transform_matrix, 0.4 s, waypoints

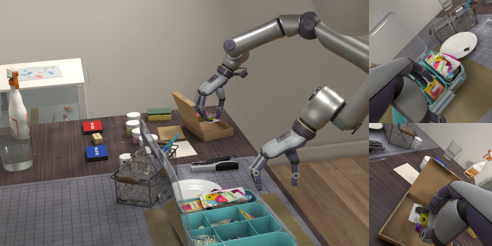R 648 -449 68, 1 0 -100, 94 33 1, 41, tips 16 23 137, 25 79 138, 6 81 138, -14 75 134. L 523 243 130, 1 4 -100, -100 2 -1, 78, tips 16 -4 137, 27 -98 138, 5 -99 138, -16 -99 134. Camera 777 1694 873, -1 -93 -36, -100 3 -4
right matrix: -0.331 0.944 0.006 0.648 0.944 0.331 0.004 -0.449 0.002 0.007 -1.000 0.068; gripper: 0.041; thumb: 0.016 0.023 0.137; index: 0.025 0.079 0.138; middle: 0.006 0.081 0.138; ring: -0.014 0.075 0.134
left matrix: -0.018 -1.000 0.010 0.523 -0.999 0.019 0.037 0.243 -0.038 -0.009 -0.999 0.130; gripper: 0.078; thumb: 0.016 -0.004 0.137; index: 0.027 -0.098 0.138; middle: 0.005 -0.099 0.138; ring: -0.016 -0.099 0.134

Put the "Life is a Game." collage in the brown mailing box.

right matrix: -0.331 0.943 -0.001 0.650 0.943 0.331 0.009 -0.447 0.009 0.002 -1.000 0.022; gripper: 0.026; thumb: 0.020 0.059 0.125; index: 0.023 0.058 0.132; middle: 0.005 0.069 0.134
left matrix: -0.026 -1.000 0.009 0.523 -0.999 0.026 0.043 0.243 -0.043 -0.008 -0.999 0.131
